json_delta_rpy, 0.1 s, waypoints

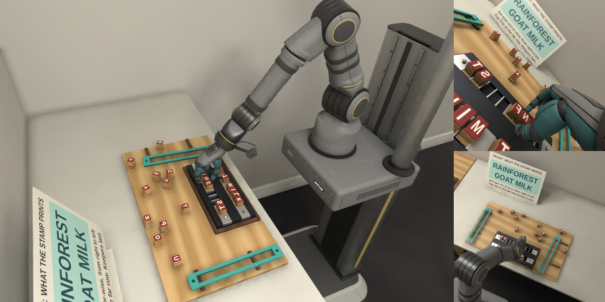R 465 -32 51, 4 -3 -100, 100 -1 4, 15, tips 13 20 104, 13 59 105, 5 37 58. Base. Camera 732 646 754, -34 -70 -63, -92 40 5

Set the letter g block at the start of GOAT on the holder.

{"arm": {"position": {"x": 9.2, "y": -4.0, "z": 20.0}, "rotation": {"roll": 0.1, "pitch": -5.6, "yaw": -4.0}, "thumb": {"thumb_x": 0.7, "thumb_y": 0.0, "thumb_z": 0.0}, "index": {"index_x": 0.0, "index_y": -0.5, "index_z": 0.0}, "middle": {"middle_x": 0.0, "middle_y": 0.0, "middle_z": 2.7}}, "base": {"forward": 0.9, "left": 0.2, "turn_left": 0.0}}
